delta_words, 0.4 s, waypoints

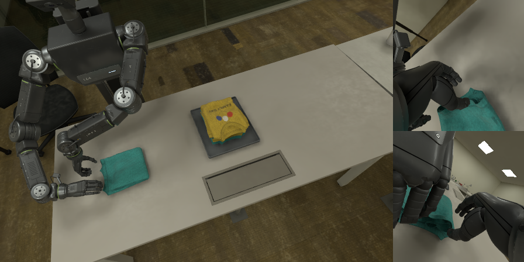R -536 934 348, 49 85 22, 86 -51 8, 37, tips 13 15 104, 18 64 105, 4 65 105, -11 64 102, -23 66 92. L -586 933 449, 46 87 18, 68 -47 57, 37, tips 13 -15 104, 18 -65 105, 3 -64 105, -10 -65 102, -23 -67 91. Base. Camera 997, -8 83 55, 100 10 0

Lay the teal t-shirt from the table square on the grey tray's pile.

R right 94 up 32 away 36 tipnear 8 ccw 1 tipleft 18 close 1t500500500i500500500m500500500r500500500l500499501 L right 97 up 31 away 40 tipnear 9 cw 2 tipleft 19 close 1t500501500i500500500m500500500r500500500l500500500 B500500500
